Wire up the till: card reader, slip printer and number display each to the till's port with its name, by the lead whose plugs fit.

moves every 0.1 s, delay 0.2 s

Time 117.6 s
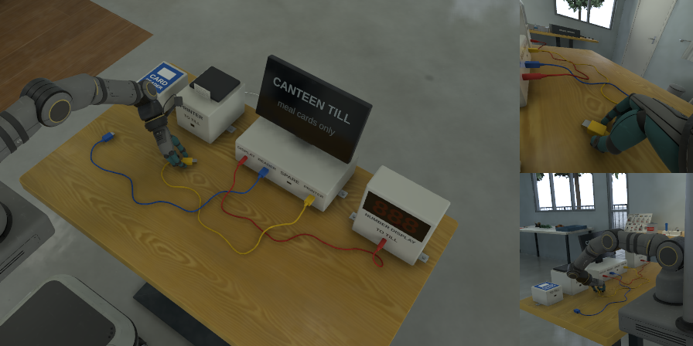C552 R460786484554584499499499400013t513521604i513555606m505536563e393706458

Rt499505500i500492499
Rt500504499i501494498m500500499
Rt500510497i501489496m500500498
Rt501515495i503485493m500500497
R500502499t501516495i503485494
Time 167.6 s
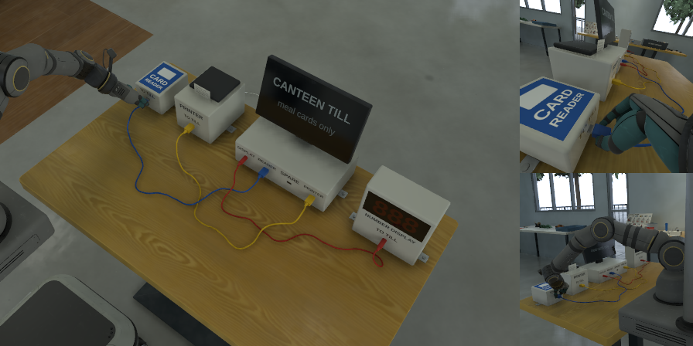C552 R426777532533583545575506434007t507524604i513549606m505537554e372692465

Rt504513496i503486495
Rt504514496i502484494
Rt504515496i502483494
Rt504514496
hold
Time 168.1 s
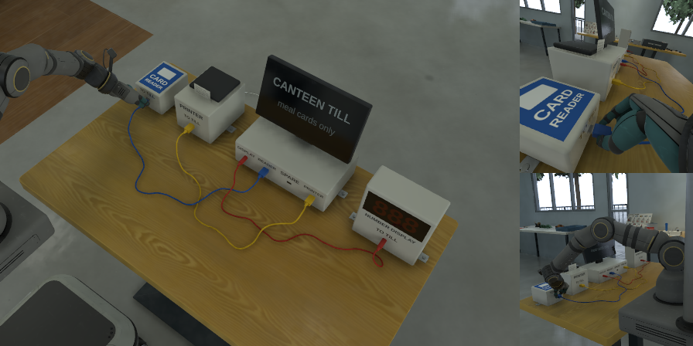C552 R426777532533583545575506434006t506526603i514550606m505538553e372692465

R501500501500501500500t505515496i503482493
R501500502500505501500t506524491i505473486
R500500504499511501500t508532485i507466479
R500500506499513501500
R500500507500511501500t510532485
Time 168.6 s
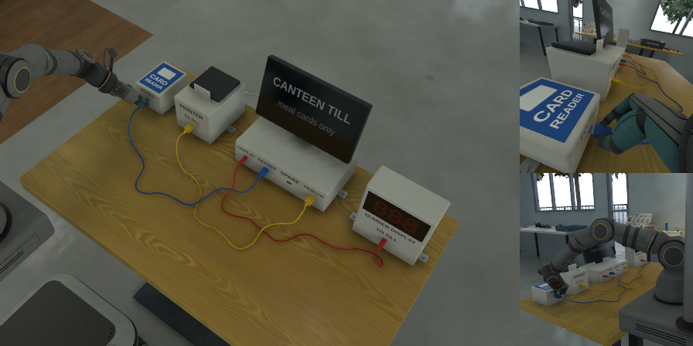C552 R426777532534583543572506431005t504526603i513549606m505538553e372693466

R501500506500508500500t515530486i506469481
R501500506500506500500t520526489i505473483
R501500504500505500500t521516497i502487493m500500499
R501500503500504500500t511495505i498509508m500500499
Rt507495505i498510509
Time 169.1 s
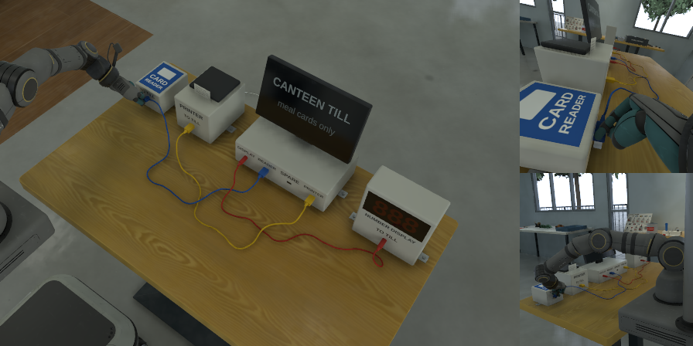C552 R426777534539584537562506421000t506549594i519519590m505539553e373702468

R502500503500501500500t507498503i499503503m500499500
R503499503t507502500i501494496
Rt508504499i502491494
Rt508506497i502491493
Rt508506497
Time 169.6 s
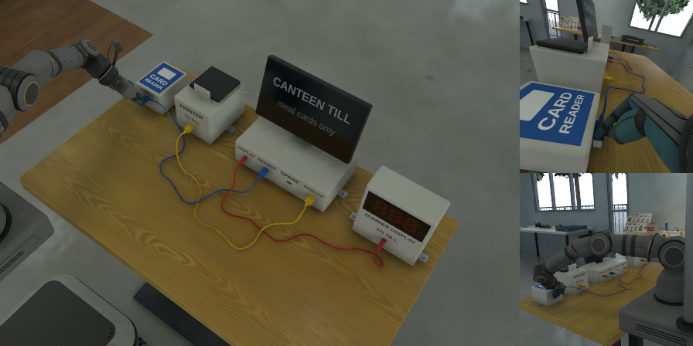C552 R426777534540584535559506419000t507549595i518524596m505539553e372705468

Rt506508496
R502496501501492499500t504503500i500502502m500498501
R500493498502480499500t505488507i497519510m500497505e496456492
R499492495501474497500t503474509i495534512m500495507
R498495494499475495500t503470509i495535510m500498508
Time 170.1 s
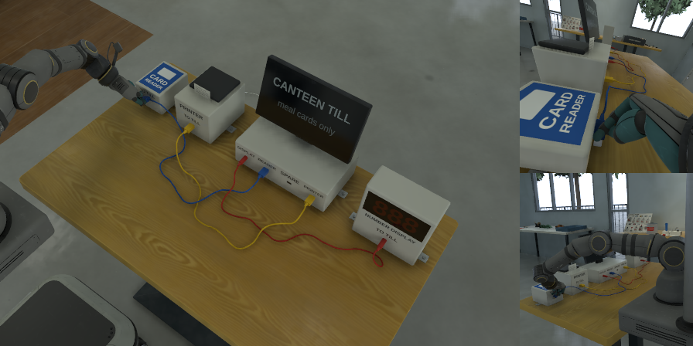C552 R426777534539584537562506422000t507551594i519520593m505540553e372704468

R497501492498483494500t505469507i496531506m500500505
R496508488499490496500t510476505i497522503m500501503
R494509484500496498500t505493502i499506501
R494508485t502502500i500499500
R496505490i500496500
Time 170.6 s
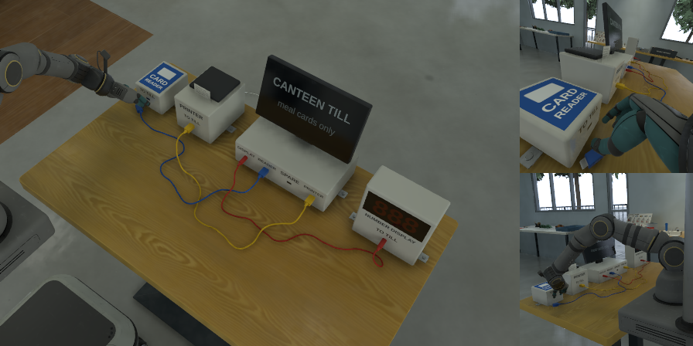C552 R424777531533582547582500442021t512516605i513562605m505537562e369689465

R499503495
hold
hold
hold
R498493497t500494500i500506500
R496486493t500493500i500507500
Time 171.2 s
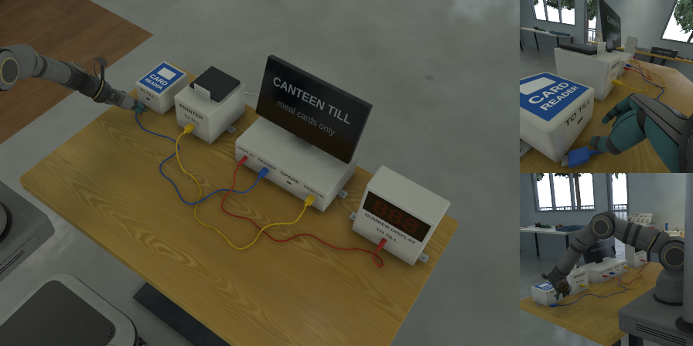C552 R423779528533582547582500443016t513520604i513559605m505537562e367688465

R490477485
R484472476i500503500
R477473468
R474477463
R475483464
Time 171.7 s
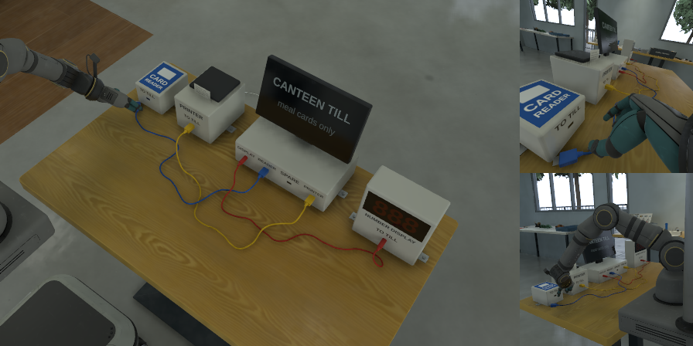C552 R419771522533582547582500443026t513513604i513566605m505537562e365680462

R479487469
R485491478
R490494485
hold
hold
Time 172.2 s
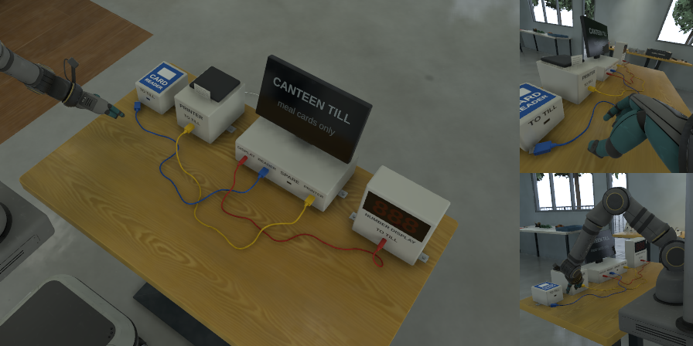C552 R410764509533582548582500443026t513513604i513566605m505537562e360667453

hold
hold
R500501498500497500500t500506500i500495500
R500504497500494500500
R501507496500488500500t500502500i500497500e495497498
R501510497500483500500t500509499i501491499m500500499
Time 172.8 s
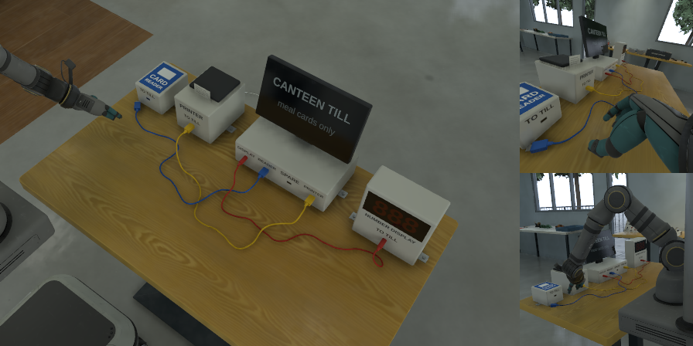C552 R409764508532582548583500444023t513515604i513564605m505537562e360666451

R505511501500479500500t500501500i500498500m500500501
R509511507500478500500t500510498i501489498m500500499
R514510514500477500500t500498500i500502500m500500501
R518509519500477500500
R521508523500477500500t500495501i499506501
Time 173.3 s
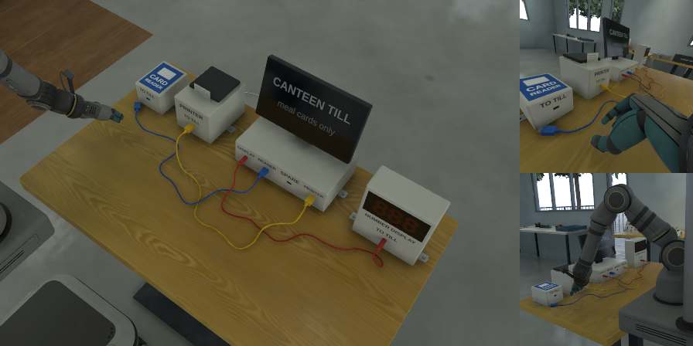C552 R410768509519582555595500468010t513523604i513555605m505537562e359665451

R523508526500477500500
R522510527500479500500
R519511526500482500500
R513512523501488500500
R507511519501492500500
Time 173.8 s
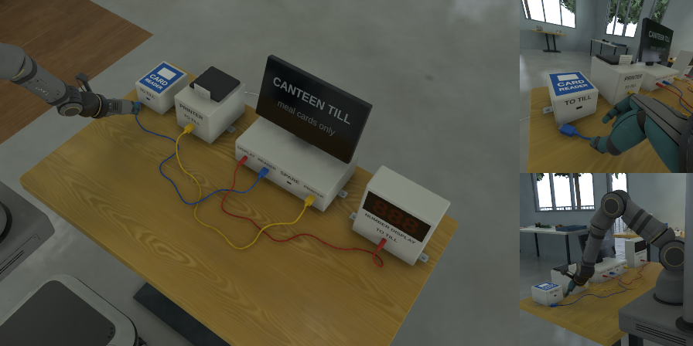C552 R418773519500582557600500500017t513519604i513560605m505537563e367670454

R503509513
R501506508
R501503504
hold
hold
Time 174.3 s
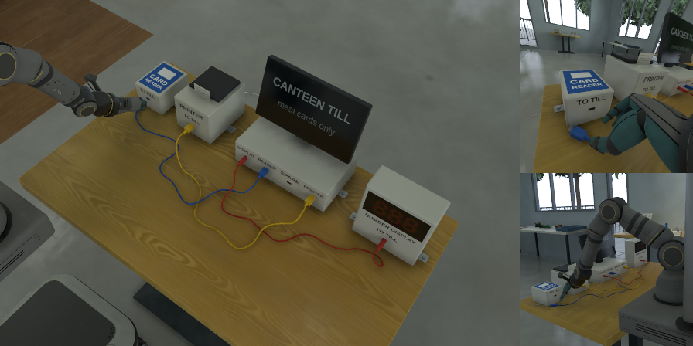C552 R420777526495582557600500510017t513519604i513560605m505537563e373676457

hold
R500504505500501500500
R499510511
R498517517500502500500
R497520520
R498519517
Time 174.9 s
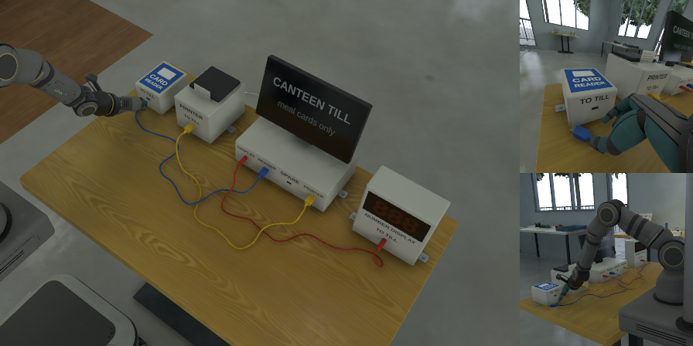C552 R420779529495582557600500509017t513519604i513560605m505537563e372678458

R499515513500501500500
R500510508
R500506505
hold
R500502501
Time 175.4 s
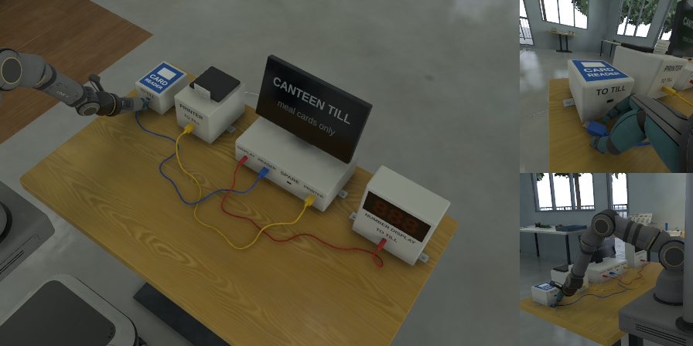C552 R419786535496582557600500507017t513519604i513560605m505537563e370686464

hold
Rt499500500
hold
Rt499503500i500497500
Rt499505500i500495500
Ri500494500
Rt499505500i500494500
Rt499505500i500494500
Ri500493500
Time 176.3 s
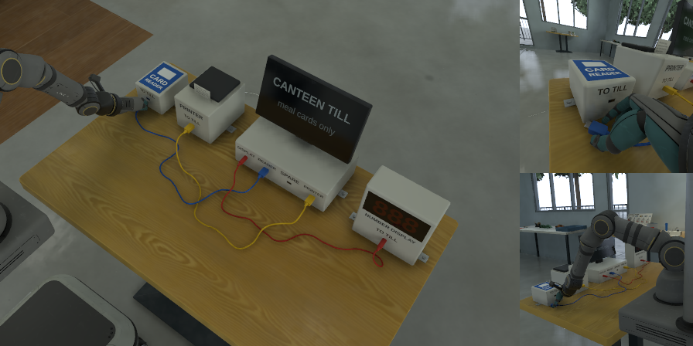C552 R419786535496582558600500507013t514521605i513557606m505537563e370687464

R500502499t499505500i500493500
Rt499501499i501492499
Rt500504499i501493498
Rt500510497i501488496m500500498
Rt501516495i502485494m500500497
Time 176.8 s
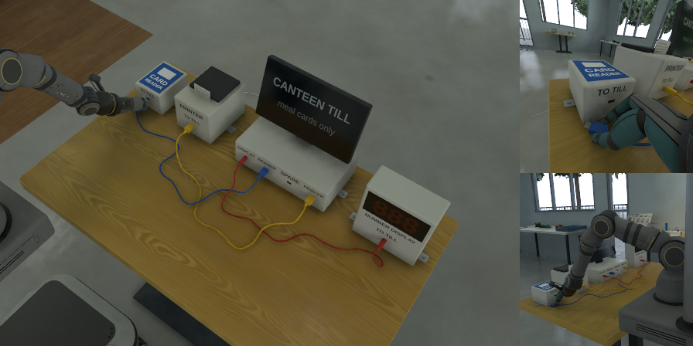C552 R419786535497582558600499507008t513525605i513552607m505537563e370687464

Rt501517495i503484494
Rm500500497
Rm500500497
hold
hold
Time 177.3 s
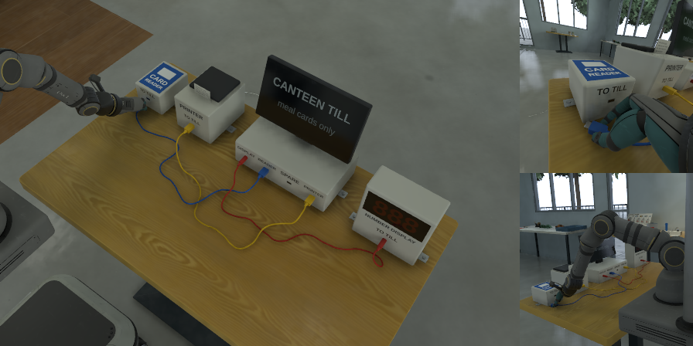C552 R419786535496582558600499507006t514525605i514550606m505537560e370687464

R496495495500501500500m500500497
R492487489500502500500
R488477481500507500500t500513496i501486495
R488472476500513500500t501509498i500491497m500500498
R492478479501519500500m500501498
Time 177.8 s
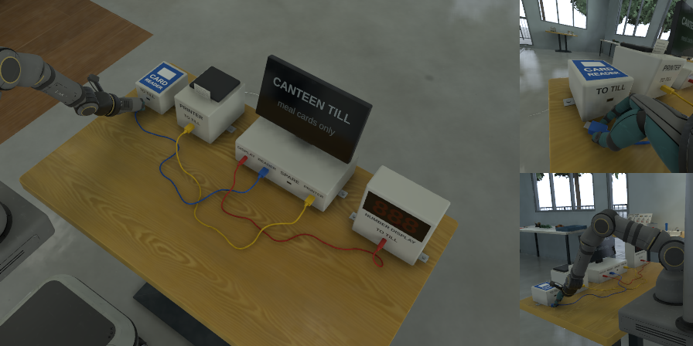C552 R418785534497582558600500506006t513525605i515550606m505537555e369685463

R498487485501522500500t501511497i500490497
R503495491500524500500t501513496i501488496
R506499494500525500500t502514495i502487495
R506501494500525500500t501509497i501491497
R506501495500525500500t500508498i501492498
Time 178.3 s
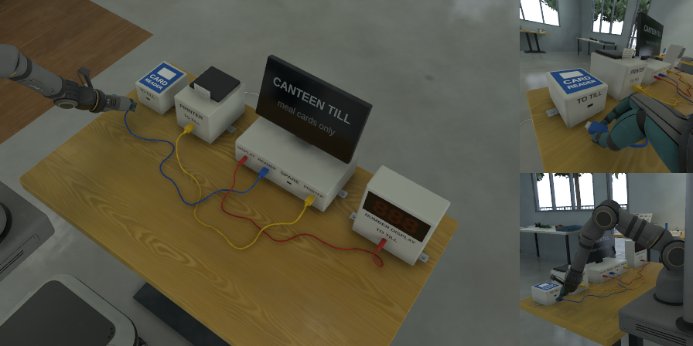C552 R416777526512581558598500481007t513525605i513551606m505538553e359679462

R507501496500523500500t500508498
R508500499500521500500m500500501
R509501503500516500500
R510501507500511500500
R508501508500506500500
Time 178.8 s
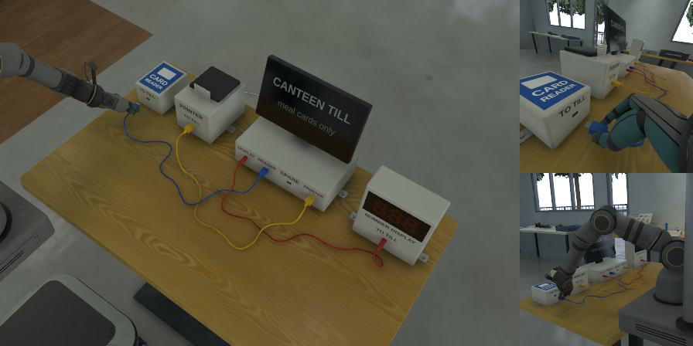C552 R419777525531581550585499448007t514525604i513551606m505538553e361683464

R507500506
hold
hold
R501500500
hold
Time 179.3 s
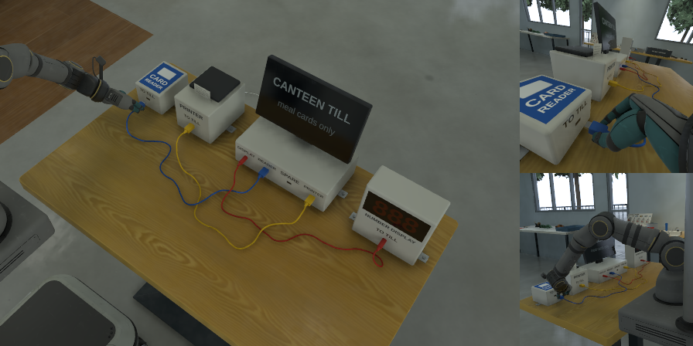C552 R422778527536581546579499439007t514525604i513551606m505538554e364688466

hold
R502499502499500500500
R503498504498500499500
R504498506497500499500
R504499506
R504499506498500500500
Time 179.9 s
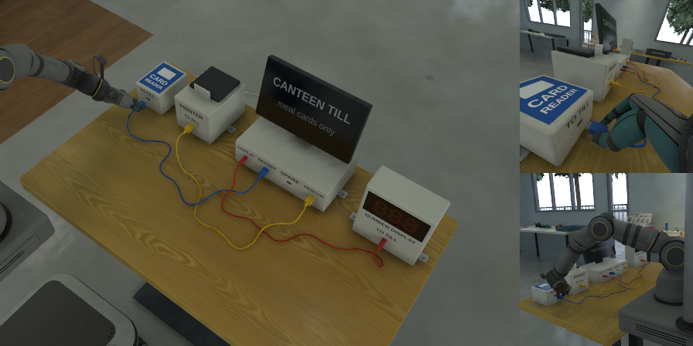C552 R423777528537581545579498439007t514525604i513551606m505538554e365689466

R504500505
R503499505
R502500503500501500500
R502499502
R502500502t501509498i502489497
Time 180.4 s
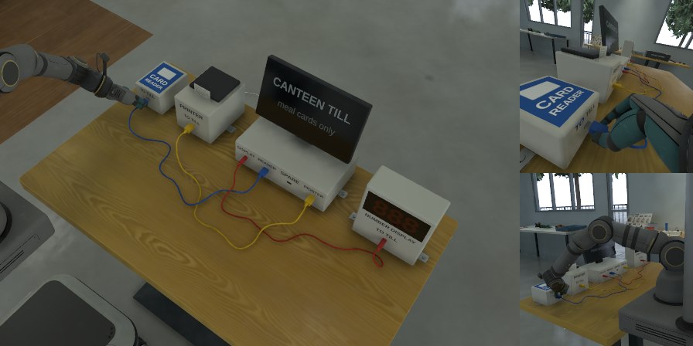C552 R424777531537582543579496439007t513525604i513551606m505538554e366692467

R502499502501501500500t501511497i502488496m500500499
Rt502512497i503486495
Rt502513496i503485494
R501500501t503515496i503484494
Rt503516495i502483494
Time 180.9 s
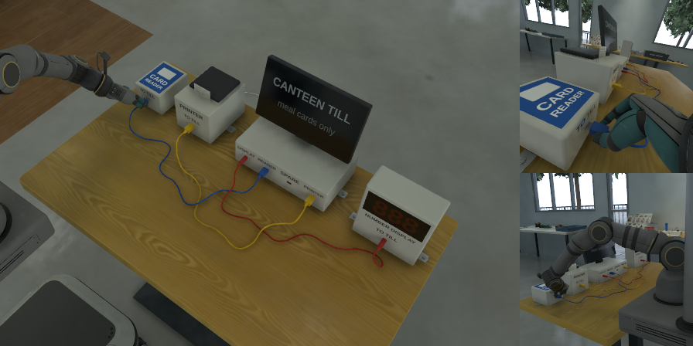C552 R425777531538582543578496438006t512526604i513551606m505538553e366693467

Rt503519493i502480492
R502500502500501500500t504529487i505471485
R502500504499503500500t505532484i504466480
R502500506499504501500t507531484i498466478
R503500505499506500500t511528486i503468481
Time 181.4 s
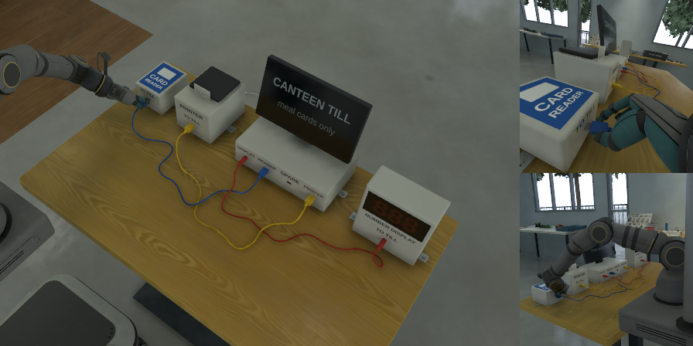C552 R425777531538582543578497437003t509529603i519550606m505538553e366693467

R503499505500506500500t513524490i504473487
R503500506500506500500t515528487i505471484
R503500506501505500500t515531485i506468482
R504501506501504500500t515533483i507467481
R503501505501503500500
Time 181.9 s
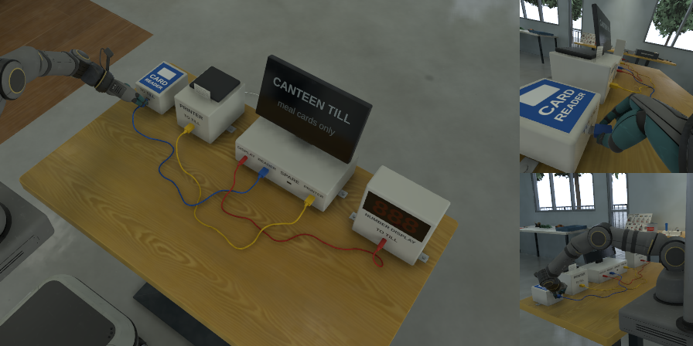C552 R425777533541583538572496431004t508527604i513550606m505538553e367698468

hold
hold
hold
hold
hold
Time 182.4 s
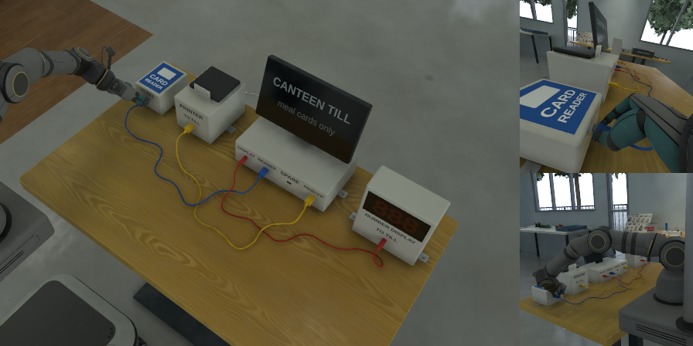C552 R425777533543583537570496428005t515527604i513550606m505538553e368701469

Rt506533483
hold
R503500501501495499500
R503500499502491499500
R503500499502491499500
hold
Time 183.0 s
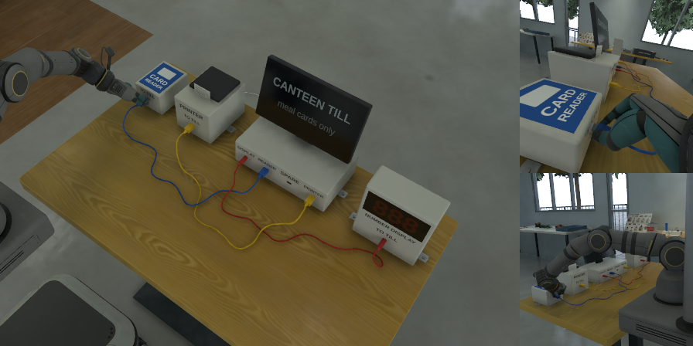C552 R425777533542582538572496430005t516527604i513550606m505538553e368700469

Rt504533483
hold
hold
R503500500502494499500
R504500500504490498500
R504500501
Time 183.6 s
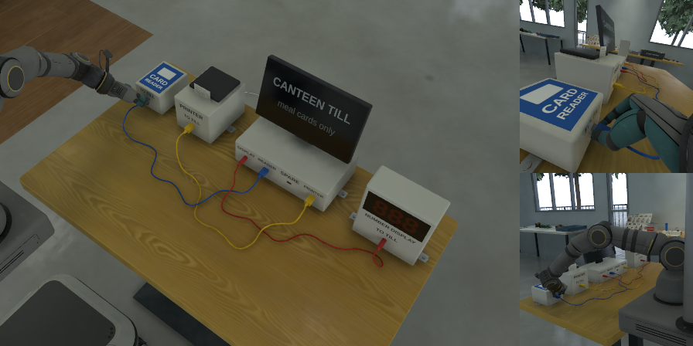C552 R425777533540581542576496435005t517527604i513550606m505538553e367696468

R504500503502497499500t502533483
R503500503501501500500
R503500503
hold
hold
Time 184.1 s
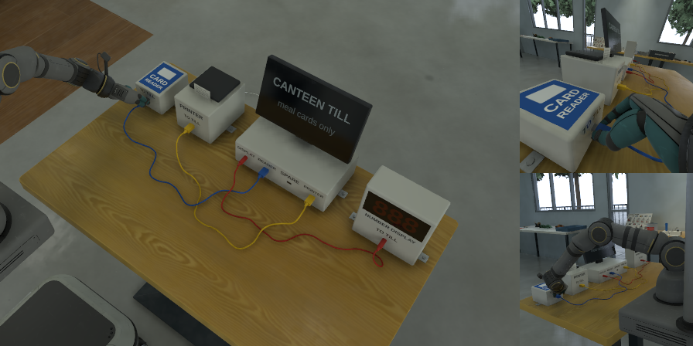C552 R426777533538579547580497441005t515527604i513550606m505538553e366693467

R503501501502496498500
R502501500503494497500
R502501500503494498500
hold
hold
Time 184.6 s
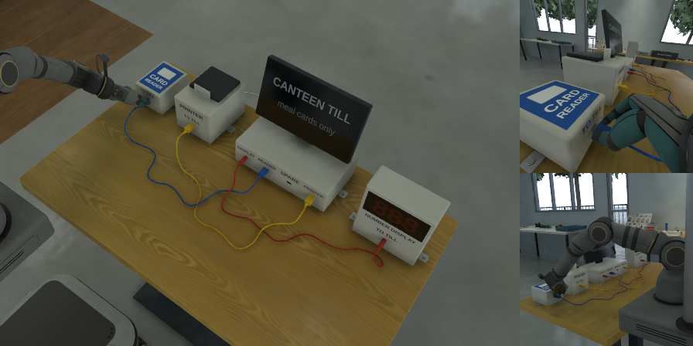C552 R426777533538578550582496443005t515527604i513550606m505538553e365693467

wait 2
R502500502501500500500t503535481i508465478
R502500503502501499500t503536480i509464476
R503500504502502499500t503537480i509463476
R503500505501503499500
R503500505500503500500
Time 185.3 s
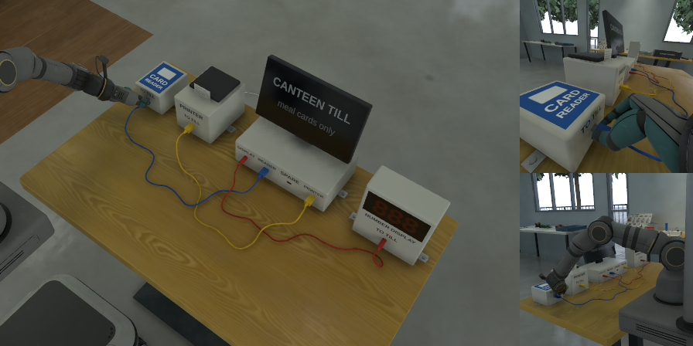C552 R426778533538576552583497444005t515527604i513550606m505538553e365692467

hold
hold
hold
hold
hold
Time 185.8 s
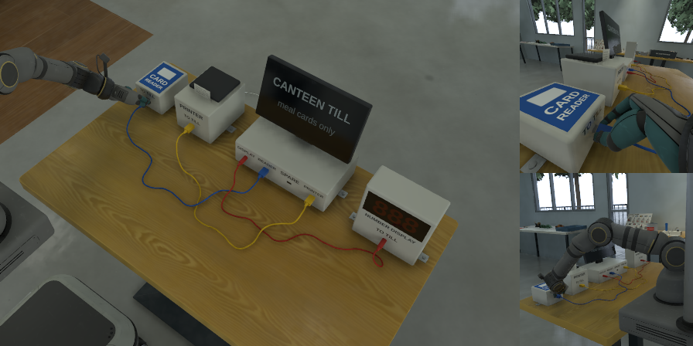C552 R426777533540576551581497441005t512527604i513550606m505538553e365693468

hold
R502501505500504500500t509542473i511458468
R501501506500508501500t509543472i511458467
R501501506500509501500t510543471i511457466
R502501505500507501500t511541472
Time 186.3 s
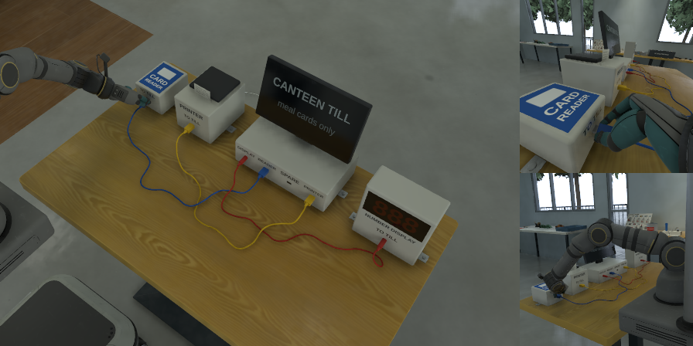C552 R427777534541576550579496439004t511528604i513551606m505538553e365694468

Rt511539474i512454465
hold
R503501503
hold
hold
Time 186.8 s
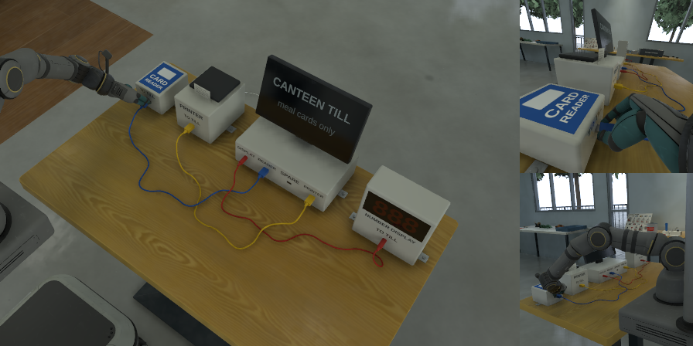C552 R426777534544577546574497433002t509531602i513554606m505538553e366698469

R502501500499498501500t514537475i513453464
R501501497498497502500
R501500494496496503500
R501500493496495503500e498489497
R501500491496496503500
R500499490496497502500
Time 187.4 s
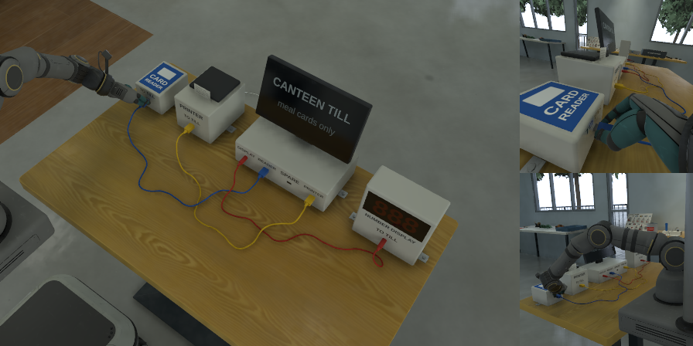C552 R426777534541579545577497436003t513530603i513553606m505538553e366696468

R500499491497498502500t507540473i512455466
hold
Rt500536477i512456468
Rt492526486i510460475m500500499
Rt485515494i508465481m500501498
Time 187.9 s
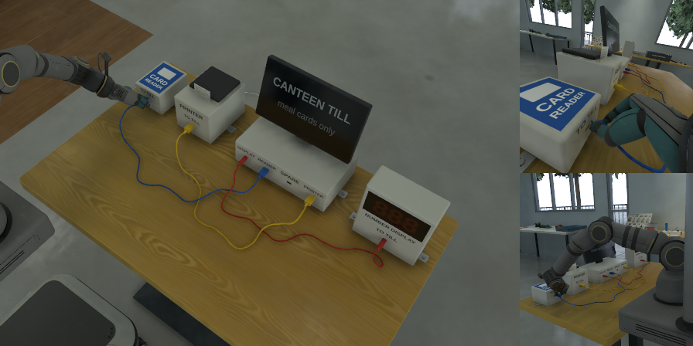C552 R426777531537582544580496440000t528535601i513552605m505538553e366692467

Rt481508498i506471487
Rt480510496i505475488
Rt481515494m500500501
Rt487517494i503481492
Rt496514496i502487495
